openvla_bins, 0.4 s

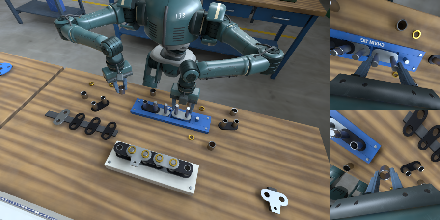R -199 -98 782, -4 62 78, -83 41 -37, 28. L 78 -7 761, -3 61 79, 96 24 -15, 67. Base. Camera 673, 4 -62 -78

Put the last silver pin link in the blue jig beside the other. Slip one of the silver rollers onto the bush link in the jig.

128 128 128 128 128 128 43 128 131 132 127 127 129 132 128 128 128
